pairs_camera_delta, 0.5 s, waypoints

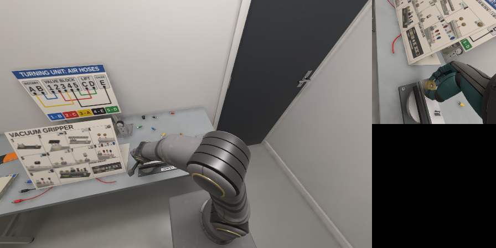R -234 189 628, 0 70 71, -74 -48 47, 21, tips 11 22 104, 18 56 105, 3 55 105. Base. Camera 1517, 0 -69 -72

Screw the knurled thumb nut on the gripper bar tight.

position x=-1 y=-3 z=+0 rotation rx=+0.8 ry=+34.1 rz=+34.7 grip=-15 thumb thumb_x=+4 thumb_y=+11 thumb_z=-2 index index_x=-1 index_y=-10 index_z=-2 middle middle_x=+1 middle_y=-7 middle_z=-2 | base forward=+0 left=+0 turn_left=+0.0
